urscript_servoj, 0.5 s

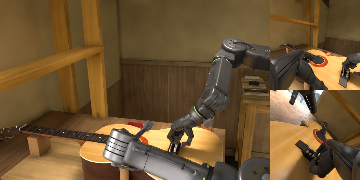R joints 102 -1 -111 94 -122 70 -79, 506 118 1006, 5 1 -100, 100 8 5, 4, tips 14 27 91, 15 51 90, 5 36 62, -8 34 55, -18 33 50. L joints 58 47 -39 61 116 -76 -16, 596 270 1076, -25 -68 -68, -87 48 -16, 81, tips 13 10 103, 18 -89 104, 3 -90 105, -11 -90 102, -24 -88 86. Torso joints 768. Base. Camera 318 904 1479, 38 -87 -32, -92 -39 -4
servoj([1.7791, -0.0146, -1.9422, 1.6382, -2.1229, 1.2285, -1.3707]) # right
rq_move(242) # right
set_thumb([0.014, 0.027, 0.091]) # right
set_index([0.015, 0.051, 0.090]) # right
set_middle([0.005, 0.036, 0.062]) # right
set_ring([-0.008, 0.034, 0.055]) # right
set_little([-0.018, 0.033, 0.050]) # right
servoj([1.0178, 0.8230, -0.6729, 1.0704, 2.0293, -1.3303, -0.2831]) # left
rq_move(0) # left
set_thumb([0.013, 0.010, 0.103]) # left
set_index([0.018, -0.089, 0.104]) # left
set_middle([0.003, -0.090, 0.105]) # left
set_ring([-0.011, -0.090, 0.102]) # left
set_little([-0.024, -0.088, 0.086]) # left
set_torso([0.768])
set_base([0.000, 0.000, 0.0000])

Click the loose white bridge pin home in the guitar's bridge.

servoj([1.7599, -0.0220, -1.9568, 1.6283, -2.1374, 1.2198, -1.3629]) # right
rq_move(236) # right
set_index([0.014, 0.054, 0.094]) # right
set_ring([-0.008, 0.033, 0.054]) # right
set_little([-0.017, 0.033, 0.049]) # right
servoj([1.0215, 0.8198, -0.6740, 1.0632, 2.0283, -1.3330, -0.2848]) # left
